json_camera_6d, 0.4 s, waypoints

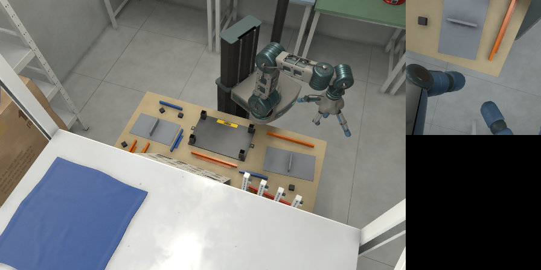R 514 -71 1343, 4 53 85, 74 -59 33, 34, tips 0 -26 157, 124 0 138, 0 26 157, -124 0 138. Base. Camera 1481, -4 -53 -85
{"arm": {"position": [0.514, -0.071, 1.343], "rotation": [-0.671, -0.612, 0.418, 0.740, -0.586, 0.330], "gripper": 0.034, "thumb": [0.000, -0.026, 0.157], "index": [0.124, 0.000, 0.138], "middle": [0.000, 0.026, 0.157], "ring": [-0.124, 0.000, 0.138]}, "base": [0.000, 0.000, 0.000]}

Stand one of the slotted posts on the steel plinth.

{"arm": {"position": [0.515, -0.070, 1.343], "rotation": [-0.671, -0.613, 0.417, 0.740, -0.586, 0.330], "gripper": 0.034, "thumb": [0.000, -0.027, 0.158], "index": [0.124, 0.000, 0.138], "middle": [0.000, 0.026, 0.158], "ring": [-0.124, 0.000, 0.138]}, "base": [0.014, 0.000, -0.009]}
